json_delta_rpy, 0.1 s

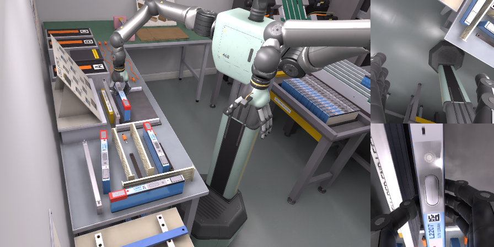R 328 -577 126, -3 1 -100, -91 41 3, 26, tips 0 -22 144, 23 22 147, 0 21 147, -23 21 147. L 423 244 468, 0 0 -100, 0 -100 0, 126, tips 0 76 145, 23 -74 147, 0 -74 147, -23 -74 147. Base. Camera 1186 540 1039, -63 -46 -62, -66 74 12

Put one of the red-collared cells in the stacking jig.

{"right": {"position": {"x": 1.5, "y": -0.9, "z": -1.6}, "rotation": {"roll": 0.3, "pitch": 0.1, "yaw": 0.3}, "grip": 0.09}}
